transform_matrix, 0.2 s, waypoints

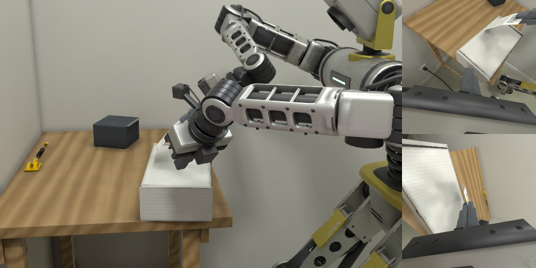R 471 -26 187, 80 -9 -59, 58 -7 81, 0. L 498 179 156, 30 -63 -72, -90 -43 0, 0. Base. Camera 562 1063 485, -11 -95 -29, -99 11 1
right matrix: 0.120 0.581 0.805 0.471 0.993 -0.073 -0.095 -0.026 0.004 0.810 -0.586 0.187; gripper: 0.000
left matrix: 0.306 -0.905 0.295 0.498 -0.652 -0.425 -0.628 0.179 0.694 -0.001 -0.720 0.156; gripper: 0.000
base: 0.000 0.000 0.000

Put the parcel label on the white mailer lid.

right matrix: 0.121 0.576 0.809 0.468 0.993 -0.072 -0.097 -0.019 0.002 0.814 -0.580 0.184
